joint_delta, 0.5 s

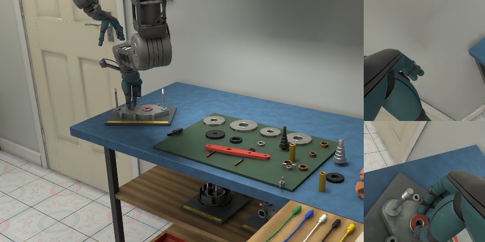R joints -2 5 -73 86 -13 -59 31, 167 136 851, -15 -15 -98, 67 71 -21, 18, tips 15 30 124, 23 63 125, 6 63 124, -10 42 58. L joints -9 104 -56 120 -26 -29 130, 299 491 1012, 1 0 -100, -99 -17 -1, 96, tips 15 12 123, 21 -106 124, 4 -106 125, -13 -107 122. Torso joints 602. Base. Camera -648 -1366 1473, 53 76 -38, 81 -59 -5

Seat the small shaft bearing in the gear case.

R500499500497499501500532t501487501i501521501m500517501r500499508 B500500500
